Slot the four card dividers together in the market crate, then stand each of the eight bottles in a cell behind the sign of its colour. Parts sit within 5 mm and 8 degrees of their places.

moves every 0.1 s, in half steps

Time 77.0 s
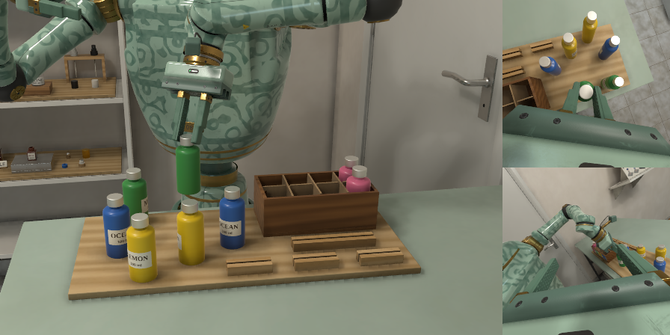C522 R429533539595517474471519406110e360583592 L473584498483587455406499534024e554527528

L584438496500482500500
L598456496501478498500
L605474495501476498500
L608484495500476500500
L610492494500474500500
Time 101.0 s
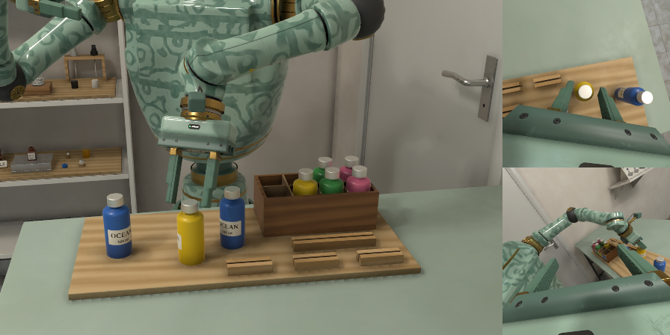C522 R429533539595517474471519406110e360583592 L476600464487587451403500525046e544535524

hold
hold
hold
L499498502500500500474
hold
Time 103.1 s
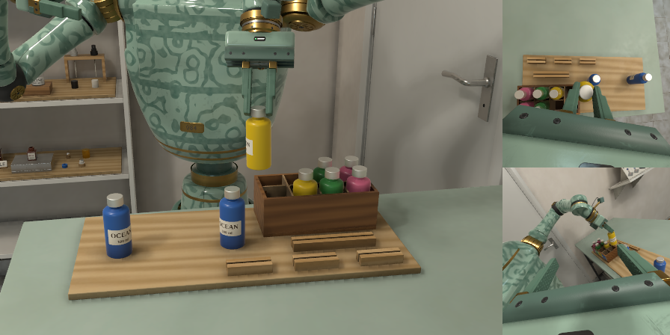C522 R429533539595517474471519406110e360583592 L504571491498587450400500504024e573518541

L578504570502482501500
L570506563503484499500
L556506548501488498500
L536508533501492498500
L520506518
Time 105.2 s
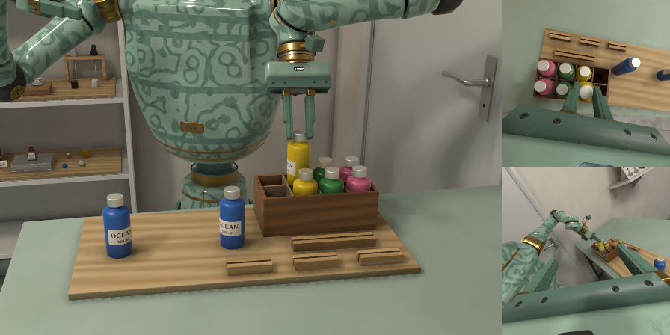C522 R429533539595517474471519406110e360583592 L520588505503587451400499492024e587528550

L500556500
L499546502
L499532502
L501524503
L501512503
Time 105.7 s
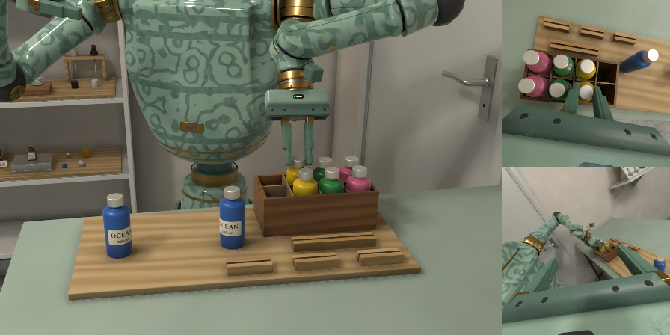C522 R429533539595517474471519406110e360583592 L521600505503587451400499492024e586533548

hold
hold
L500498500500500500511
hold
hold
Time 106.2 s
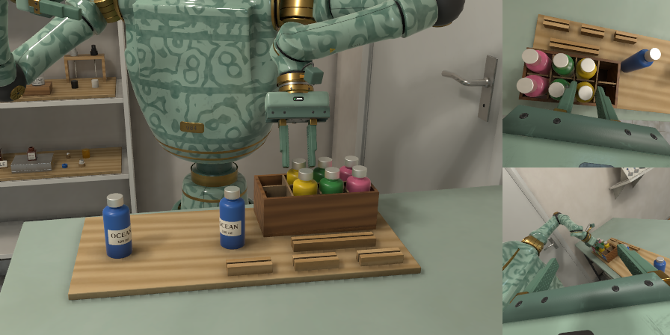C522 R429533539595517474471519406110e360583592 L521600505503587451400499492035e586533548

hold
L499488502
L499468502
L481460492500504500500
L444464477498510499500e457470461
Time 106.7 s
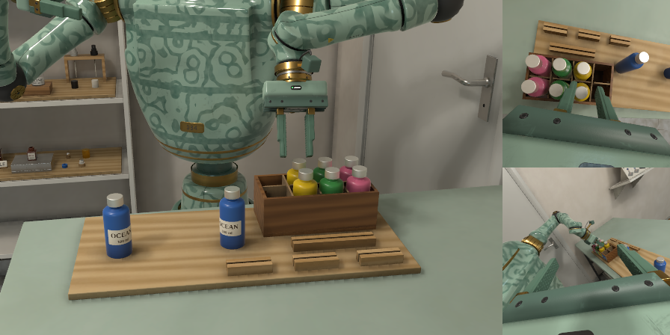C522 R429533539595517474471519406110e360583592 L518594504502587451400499494035e586531548

L414476462498516499511e428464440
L399486456498518499500
L399492456500520500500
L399494456499520502500
L399498456497520501500
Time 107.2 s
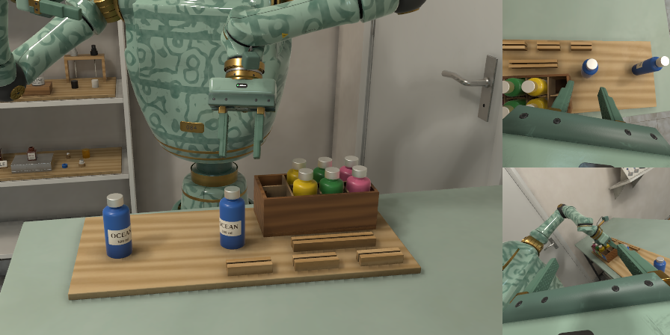C522 R429533539595517474471519406110e360583592 L492591492495587450401500510046e565525533

L397500455497520501500
L397500455497520501500
L399500456499520502500e417504473
L399500456499520502500
L399500456497520501500
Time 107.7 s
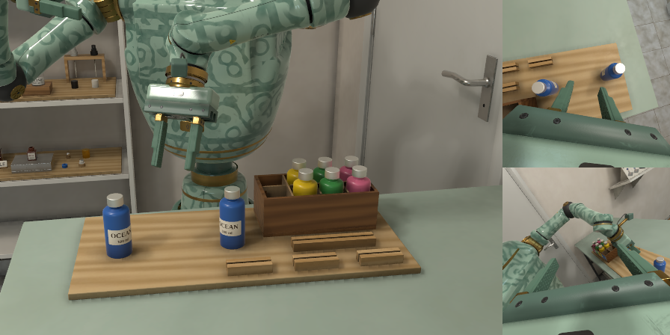C522 R429533539595517474471519406110e360583592 L465591480486586451404500528046e542526525

L402504458496520503500
L414504462496518503500
L432506470497514501500
L456506481497508501500
L477504488499504502500
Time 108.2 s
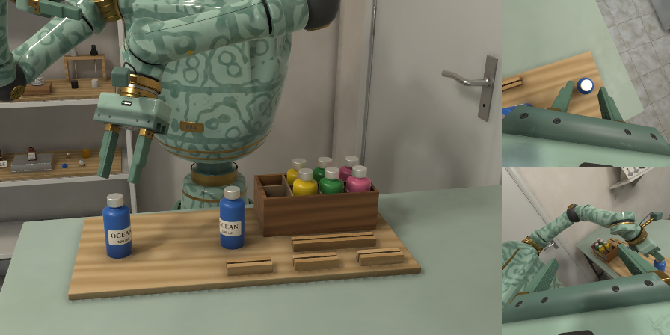C522 R429533539595517474471519406110e360583592 L447593472480585452408501539046e524531523

L494502494499502502500
hold
hold
hold
hold
L497512496
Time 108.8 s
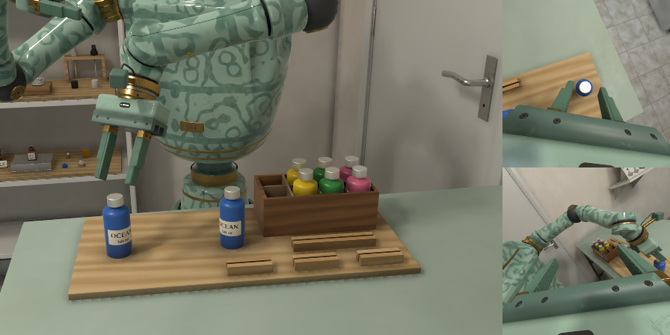C522 R429533539595517474471519406110e360583592 L447593471479585451408500539046e524531523

L496524491
L496530491
L498528492
L497524496
L500518500
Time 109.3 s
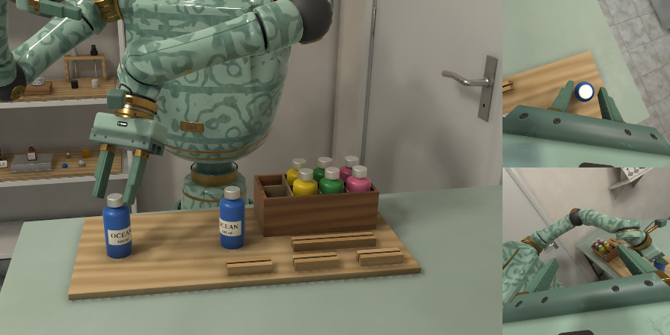C522 R429533539595517474471519406110e360583592 L446600469480585451408500539046e522536522

L501510503
hold
hold
L500500500500500500474
hold
hold
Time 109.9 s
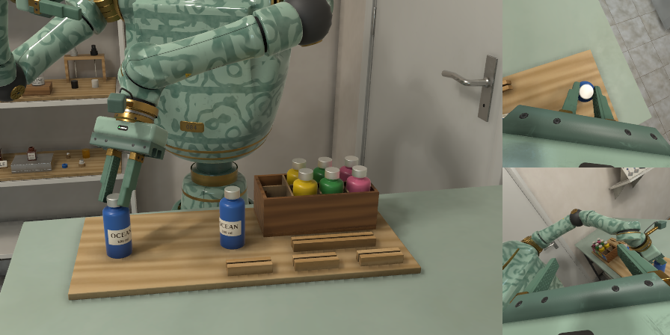C522 R429533539595517474471519406110e360583592 L446602469480585451408500539024e521537522

hold
L502494501
L502478501500500500495
L504456502
L511428506500498500500
L523410508500496500500
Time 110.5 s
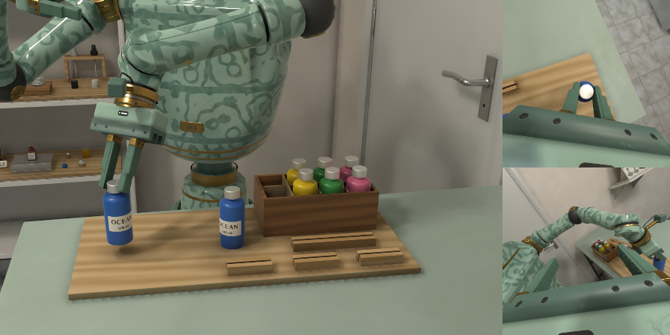C522 R429533539595517474471519406110e360583592 L447593470480585451408500539024e523532522

L544410515500492500500
L566420522500488500500
L583438527501484498500
L595456531503480499500
L603472533503480499500e585470523
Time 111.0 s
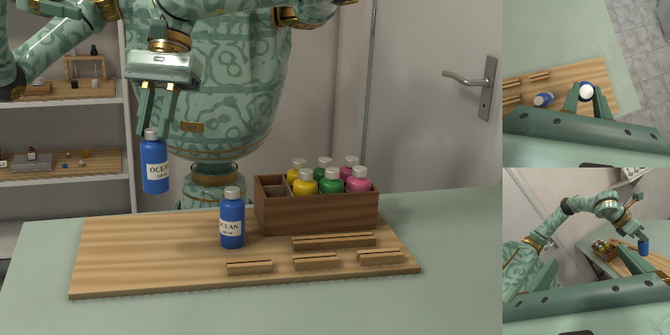C522 R429533539595517474471519406110e360583592 L464575476485585450404500528024e540520526

L606484535500478500500e583476527
L606492535500478500500
L606498535501478498500
L608500536503478499500
L605500537503478499500
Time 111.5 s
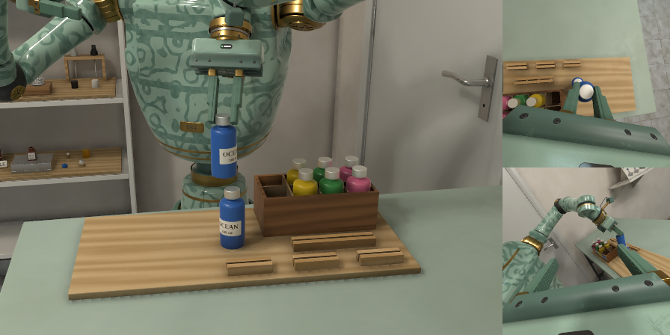C522 R429533539595517474471519406110e360583592 L491573485494585448400499510024e562517534

L596498532500480500500
L582500529500484500500
L559500521501488498500
L538500514501492498500
L519500506
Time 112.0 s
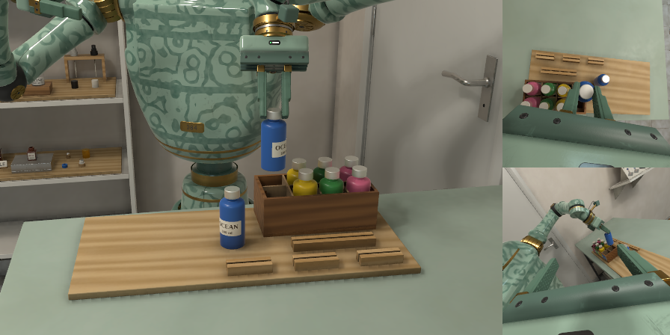C522 R429533539595517474471519406110e360583592 L509573492500586449400499497024e576519543

L508500502500498500500
hold
hold
hold
L504514502
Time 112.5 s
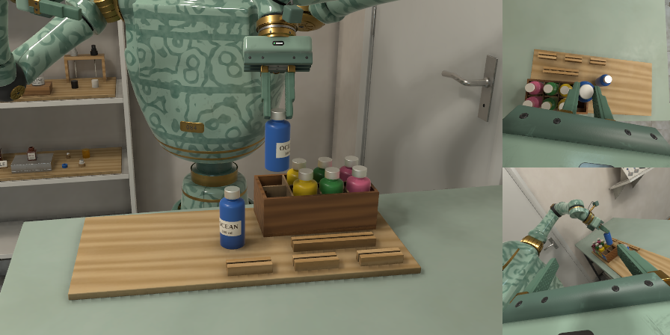C522 R429533539595517474471519406110e360583592 L510573492501586449400499496024e577519543

L504532500500498500500
L504546502
L502548501e497512494
L499542502
L499536502
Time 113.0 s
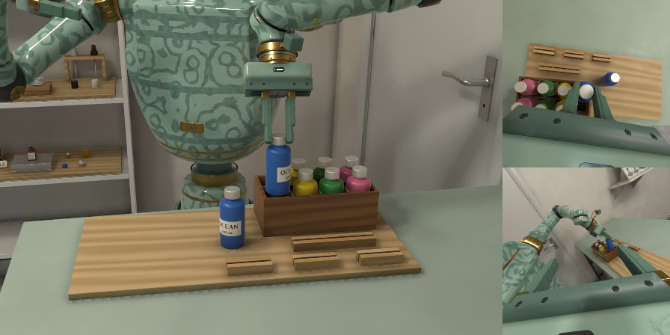C522 R429533539595517474471519406110e360583592 L511585492502586449400499495024e577523542

L501546503
L502558501
L502556501
L500546500
L499534502
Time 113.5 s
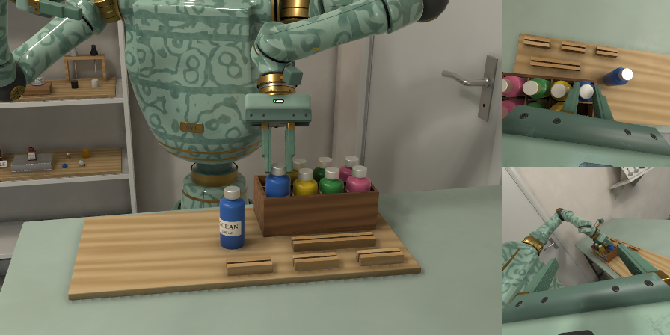C522 R429533539595517474471519406110e360583592 L511598492502586449400499495024e576529539

L501524503
L501512503
hold
hold
L500500500500500500511
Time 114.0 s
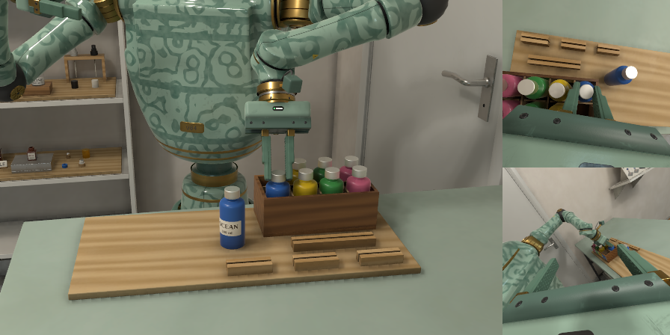C522 R429533539595517474471519406110e360583592 L511601492502586448400499495026e575531539

hold
hold
hold
L499488502
L499468502
L482460490503508499500
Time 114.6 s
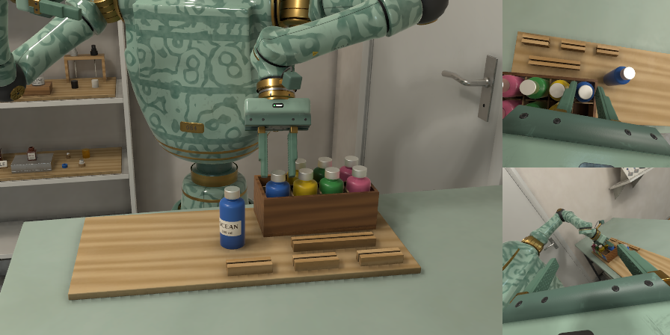C522 R429533539595517474471519406110e360583592 L511598492502586448400499495035e576530539

L451468469503518499500e466476479
L426482456503526499511
L423492454503526499500
L438498464503522499500
L459498475502516501500
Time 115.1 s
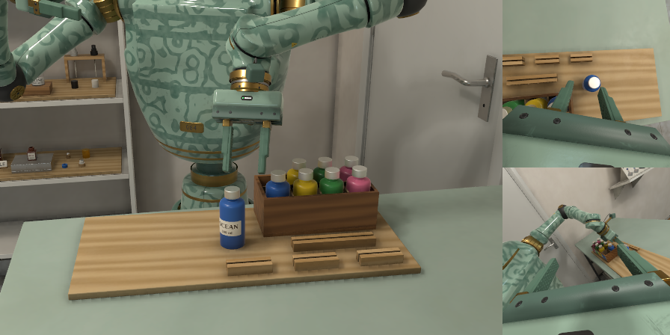C522 R429533539595517474471519406110e360583592 L496593482493587451401500514046e564526532

L478498486
L491500495500504500500
hold
L500498500
hold
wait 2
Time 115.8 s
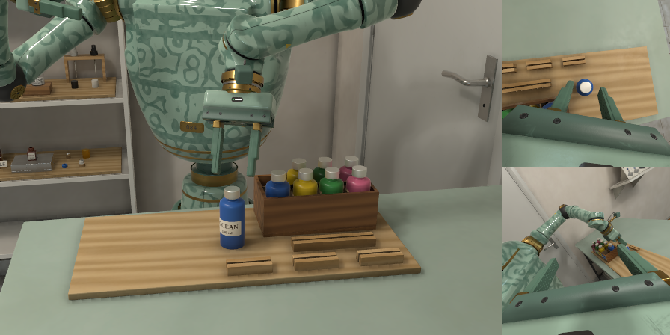C522 R429533539595517474471519406110e360583592 L493593480491587452402500519046e562527531

L499512497
L498524492
L496530491
L497528494
L499522497
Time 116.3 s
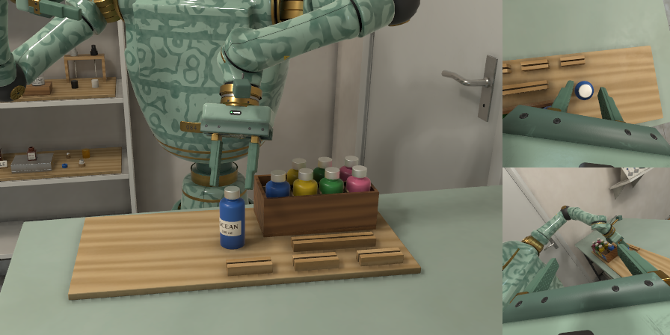C522 R429533539595517474471519406110e360583592 L492599478491587452402500519046e560530530

L500518500
hold
L499502502502500501500
hold
hold
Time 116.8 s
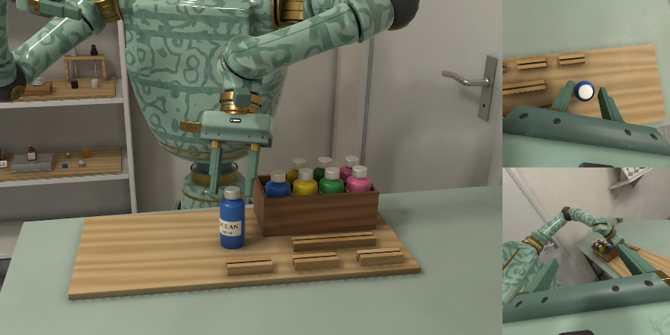C522 R429533539595517474471519406110e360583592 L492601478491588453402500519046e560531529

L502500501500500500474
hold
hold
hold
L499494502
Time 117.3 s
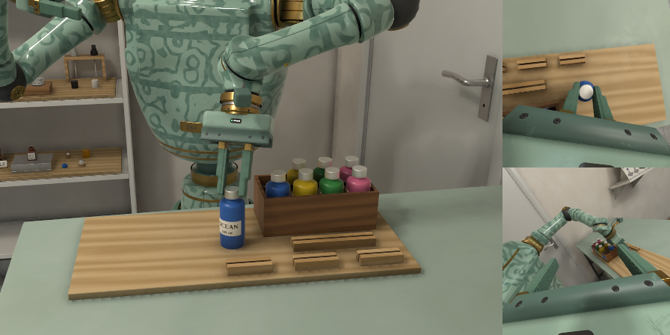C522 R429533539595517474471519406110e360583592 L492601478491588453402500518024e560531529

L499476502500500500495
L501452503
L503422506498498499500e509456512
L509402512498496499500e515446519
L519394524500492500500e521446525
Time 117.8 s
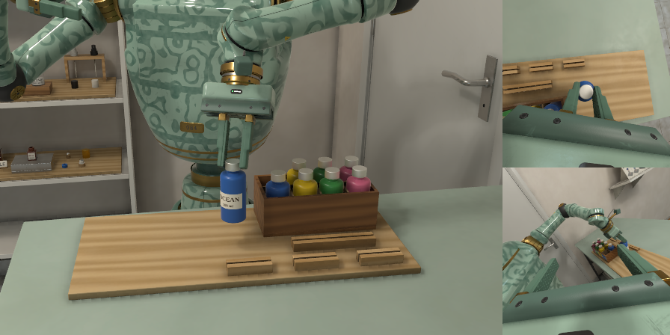C522 R429533539595517474471519406110e360583592 L493587479492587452402500517024e562523532

L530402541500490500500e530450532
L545432563500484500500
L557460579500480500500
L560484583500478500500
L554498577503480499500
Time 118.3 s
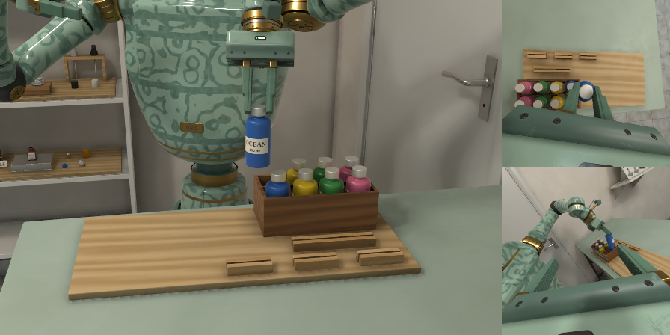C522 R429533539595517474471519406110e360583592 L504571495497587451400499503024e574516542

L538508555503484499500
L523510533501490498500
L510508515
L503502506500498500500
L501500503
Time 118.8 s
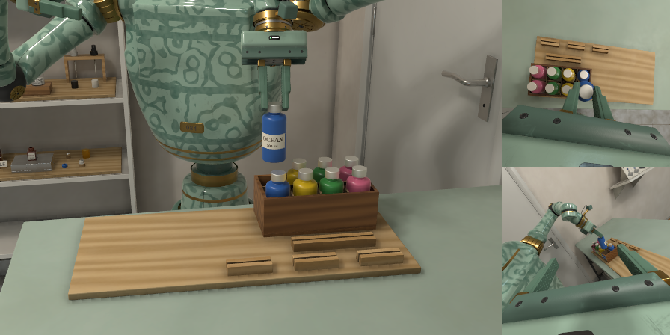C522 R429533539595517474471519406110e360583592 L509573503502588452400499496024e578517545

hold
hold
L497516501502500501500
L496534503
L496546503
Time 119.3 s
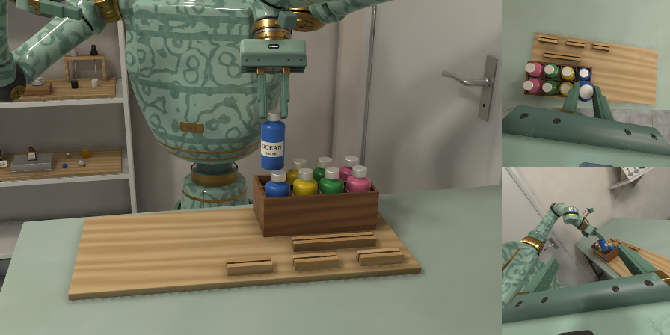C522 R429533539595517474471519406110e360583592 L509578504501588453400499495024e578519544

L499546502499500502500
L499540502
L501536503e498510495
L499546502e496512491
L500556500
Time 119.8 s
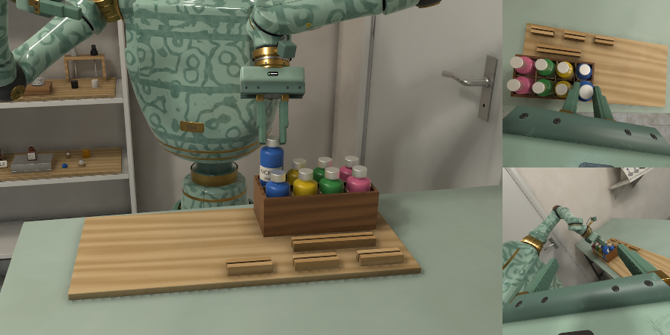C522 R429533539595517474471519406110e360583592 L509590504501588452400498495024e577523542

L500556500
L499546502
L501534503
L501524503
hold
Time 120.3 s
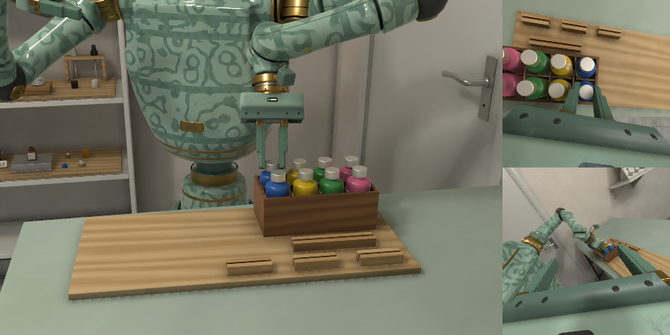C522 R429533539595517474471519406110e360583592 L509600504501588452400499495024e575529539

hold
hold
L500500500500500500500
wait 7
L500498500500500500511
L500500500
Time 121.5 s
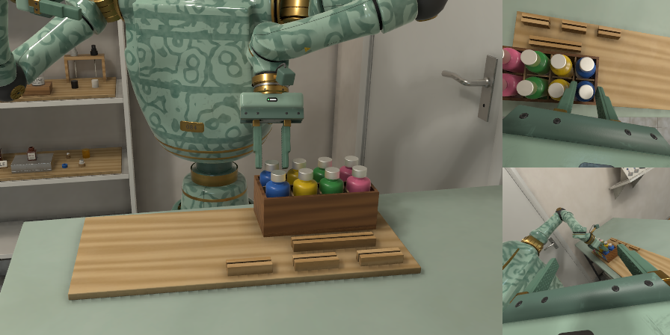C522 R429533539595517474471519406110e360583592 L509600504501588452400499495035e575529539

hold
L501490503
L501472503502500501500
L502446501
L501424503500500500540
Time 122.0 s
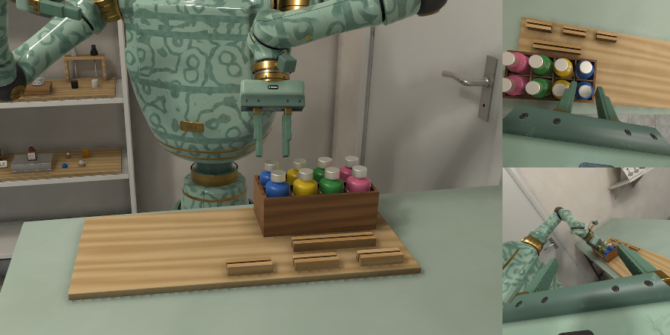C522 R429533539595517474471519406110e360583592 L509592504501588453400498495035e576527540

L501408507500500500540
L501404512500500500540
L501418523501500498540e506458519
L500442538499500497535
L498470542
